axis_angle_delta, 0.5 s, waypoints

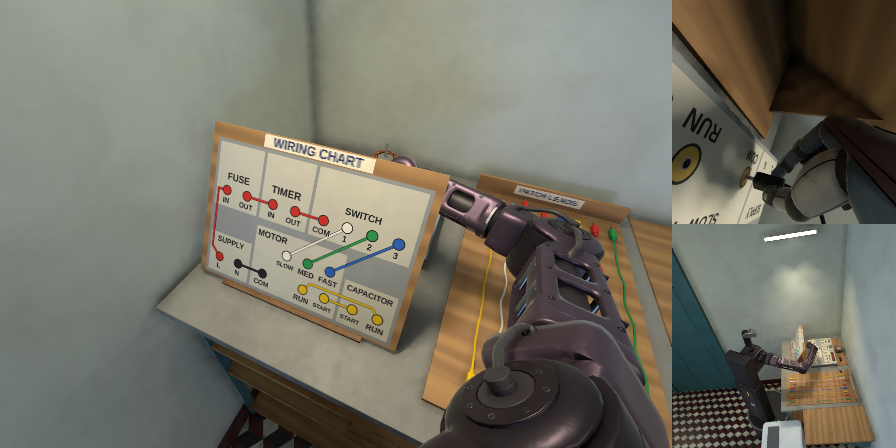R 566 -337 69, 80 -2 -60, 3 100 1, 1, tips 14 29 104, 15 48 106, 6 38 52, -9 36 47, -18 35 42. Base. Head -36 44. Camera 117 -51 517, 59 -42 -69, -58 -81 0

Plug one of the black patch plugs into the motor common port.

position: 0.1 -0.2 -1.0; rotation: -0.13 0.96 0.24 0.1; gripper: 0.0; thumb: 0.4 2.7 -1.3; index: 0.4 -2.8 -1.5; middle: 0.0 0.0 0.1; ring: 0.0 0.0 0.1; little: 0.0 0.0 0.1
base: 0.0 0.0 0.0
